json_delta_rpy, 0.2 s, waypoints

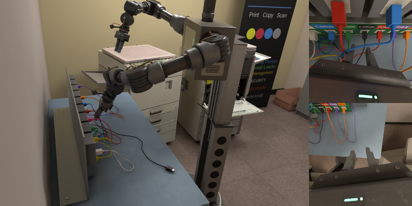R 528 -321 387, 29 17 -94, 50 -87 0, 32. L 638 105 119, 50 2 -86, 3 -100 0, 32. Base. Camera 492 1332 789, -13 -90 -43, -99 11 6

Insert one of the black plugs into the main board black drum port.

{"right": {"position": {"x": 0.3, "y": 0.6, "z": 0.0}, "rotation": {"roll": -0.1, "pitch": 0.0, "yaw": 0.0}}, "left": {"position": {"x": -29.6, "y": 27.7, "z": 18.3}, "rotation": {"roll": -0.1, "pitch": 5.0, "yaw": -17.5}}}
